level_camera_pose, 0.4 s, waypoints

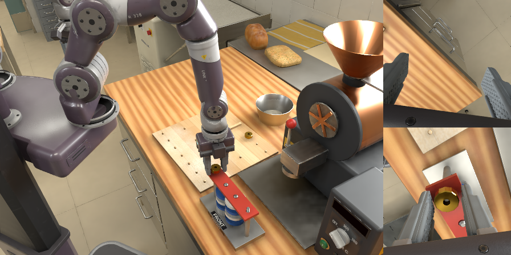R 22 700 675, 0 100 0, 97 0 22, 37. L -418 531 1056, 0 100 0, -90 0 44, 94. Base. Camera 847, -4 63 78, 100 7 0
R506675419500600500597500522037 L396633514500600500410500544094 B500500500

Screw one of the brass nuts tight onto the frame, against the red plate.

R505675419500600500538500592037
